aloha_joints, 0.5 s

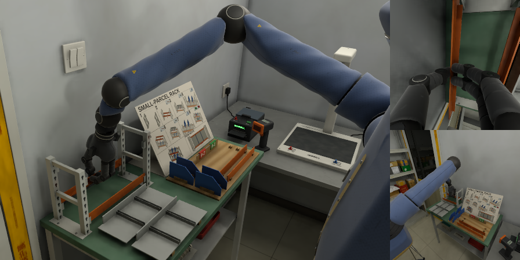R joints 113 5 -127 83 -54 10 -10, 922 73 76, 28 1 -96, -96 0 -28, 0, tips 0 -16 179, 15 1 168, -15 1 167. Torso joints 608. Base. Camera 150 787 769, 43 -79 -44, -86 -50 6
[1.972, 0.083, -2.216, 1.454, -0.943, 0.182, -0.175, 0.00, 0.000, -0.016, 0.179, 0.015, 0.001, 0.168, -0.015, 0.001, 0.167, 0.608, 0.000, 0.000, 0.000]

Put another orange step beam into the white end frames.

[1.948, 0.090, -2.198, 1.443, -0.955, 0.163, -0.193, 0.00, 0.000, 0.000, 0.170, 0.015, -0.012, 0.164, -0.015, -0.010, 0.167, 0.608, 0.000, 0.000, 0.001]
